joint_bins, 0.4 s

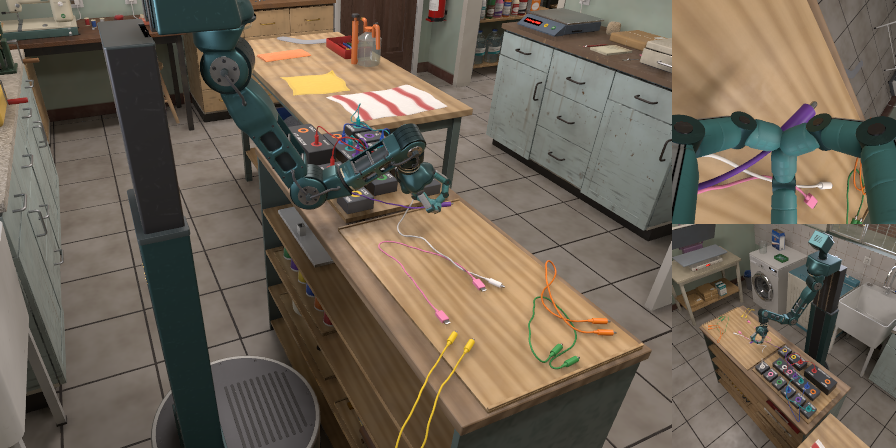R joints 21 23 101 31 -113 49, 575 -132 979, 60 -21 -77, 27 -86 44, 1, tips 0 -10 136, 5 3 133, -9 5 136. Torso joints 734. Base. Camera -170 -1155 1717, 34 77 -54, 92 -39 1

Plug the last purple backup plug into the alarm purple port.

90 126 154 71 129 67 0 128 128 128 128 128 128 129 128 128 128 128 128 128
